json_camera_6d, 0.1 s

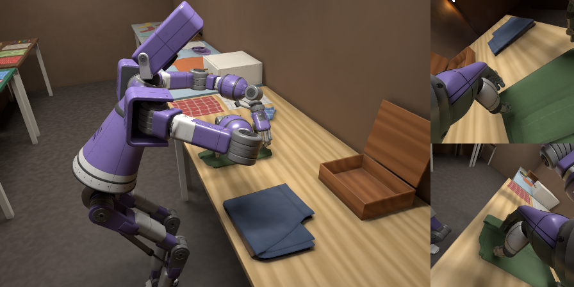R 0 35 1477, 3 83 56, -30 -53 80, 42, tips 15 18 124, 21 76 125, 4 75 125, -13 76 122. L 200 -5 1526, 4 86 50, -30 -47 83, 42, tips 15 -18 124, 21 -76 125, 4 -75 125, -12 -76 121. Base. Camera 820, -5 -87 -49
{"right": {"position": [0.000, 0.035, 1.477], "rotation": [-0.954, 0.190, -0.232, -0.299, -0.526, 0.796], "gripper": 0.042, "thumb": [0.015, 0.018, 0.124], "index": [0.021, 0.076, 0.125], "middle": [0.004, 0.075, 0.125], "ring": [-0.013, 0.076, 0.122]}, "left": {"position": [0.200, -0.005, 1.526], "rotation": [-0.953, 0.186, -0.239, -0.300, -0.468, 0.831], "gripper": 0.042, "thumb": [0.015, -0.018, 0.124], "index": [0.021, -0.076, 0.125], "middle": [0.004, -0.075, 0.125], "ring": [-0.012, -0.076, 0.121]}, "base": [0.000, 0.000, 0.000]}

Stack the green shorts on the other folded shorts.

{"right": {"position": [0.010, 0.054, 1.466], "rotation": [-0.954, 0.188, -0.234, -0.300, -0.574, 0.762], "gripper": 0.042, "thumb": [0.015, 0.018, 0.124], "index": [0.021, 0.075, 0.126], "middle": [0.004, 0.075, 0.125], "ring": [-0.013, 0.076, 0.122]}, "left": {"position": [0.210, 0.014, 1.515], "rotation": [-0.953, 0.187, -0.240, -0.304, -0.556, 0.774], "gripper": 0.042, "thumb": [0.015, -0.019, 0.124], "index": [0.021, -0.076, 0.125], "middle": [0.004, -0.076, 0.126], "ring": [-0.012, -0.076, 0.121]}, "base": [0.000, 0.000, 0.000]}
